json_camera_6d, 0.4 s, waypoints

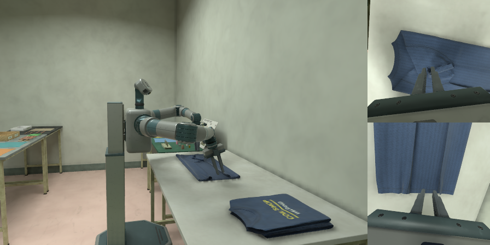R 228 308 1562, 30 94 18, 92 -34 20, 25. L 111 218 2044, 5 99 15, 57 10 -82, 16. Base. Camera 520, 1 -99 -11
{"right": {"position": [0.228, 0.308, 1.562], "rotation": [-0.250, -0.107, 0.962, 0.920, -0.336, 0.202], "gripper": 0.025}, "left": {"position": [0.111, 0.218, 2.044], "rotation": [0.823, -0.124, 0.555, 0.567, 0.096, -0.818], "gripper": 0.016}, "base": [0.000, 0.000, 0.000]}

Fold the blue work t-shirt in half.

{"right": {"position": [0.226, 0.307, 1.561], "rotation": [-0.249, -0.106, 0.963, 0.924, -0.324, 0.204], "gripper": 0.025}, "left": {"position": [0.118, 0.222, 2.048], "rotation": [0.825, -0.104, 0.556, 0.565, 0.096, -0.820], "gripper": 0.016}, "base": [0.000, 0.000, 0.000]}
